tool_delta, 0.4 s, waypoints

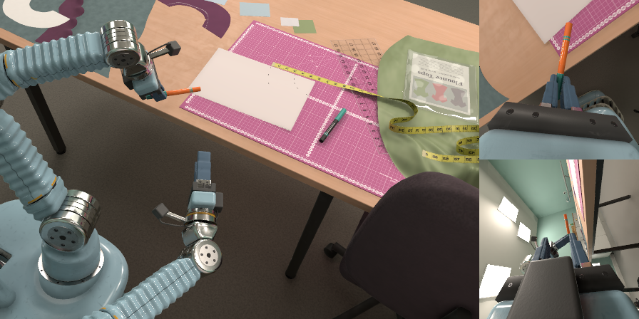R -32 775 550, -3 -11 99, -15 98 11, 40. L -150 756 743, 22 92 33, 30 26 -92, 12. Camera 1608, 5 81 59, 100 -7 0

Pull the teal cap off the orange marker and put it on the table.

R484512574500500500500 L496543479498502529488
